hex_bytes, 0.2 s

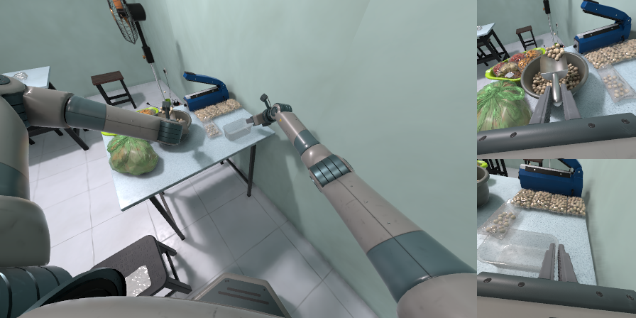R 61 540 783, -46 60 65, 82 0 57, 7. L -308 462 610, -36 52 77, 91 4 40, 21. Camera 602, 0 74 67, 100 0 0

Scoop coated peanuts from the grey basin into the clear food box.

8007FF800800800800F1380B8028007FE8307DFFF3
